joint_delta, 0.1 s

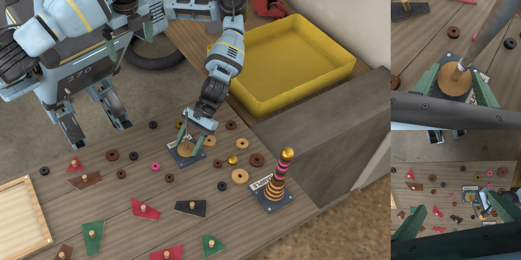R joints 161 8 -79 85 -50 107 -93, 364 18 374, 0 0 -100, 0 100 0, 110. L joints -49 139 64 104 120 -29 143, 531 66 37, 12 -69 -72, -99 -17 -1, 58. Torso joints 355. Base. Camera 1081 -413 1033, -46 43 -78, 67 74 1

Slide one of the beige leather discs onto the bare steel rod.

R500500500499500500500500 L498501498501497504501514 B500500500
